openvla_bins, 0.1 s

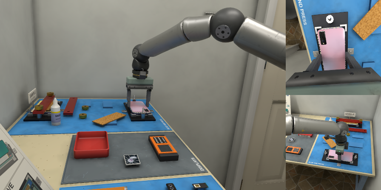R -21 41 936, -6 97 24, -97 -1 -22, 73. Base. Camera 299, 6 -97 -24

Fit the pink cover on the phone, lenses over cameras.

129 128 128 128 128 128 162 128 128 128
